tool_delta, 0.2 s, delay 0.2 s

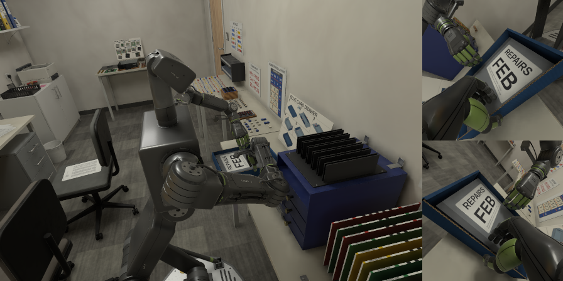R 136 765 1008, 13 99 4, -24 0 97, 31, tips 15 24 124, 21 70 126, 4 70 125, -13 70 122, -27 72 109. L 91 771 1223, 14 99 2, -22 1 98, 31, tips 15 -24 124, 21 -70 126, 4 -70 125, -13 -71 121, -28 -72 109. Base. Camera 834, -5 50 86, 99 10 0

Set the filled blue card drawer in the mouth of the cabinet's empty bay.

R503500518500500501484t500508500i500490500m500491500r500491500l500491500 L503500518500500500485t499493500i500510500m500509500r500508500l500510500 B500500500
